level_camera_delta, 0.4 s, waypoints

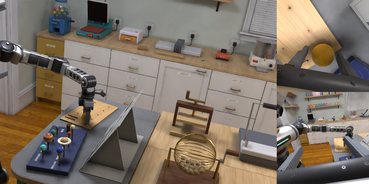R -520 568 1357, 29 7 95, 95 -13 -28, 110. L -158 899 1682, 0 100 0, 27 0 -96, 74. Camera 1826, 5 39 92, 99 -13 0

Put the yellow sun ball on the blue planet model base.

L500500500500500500469
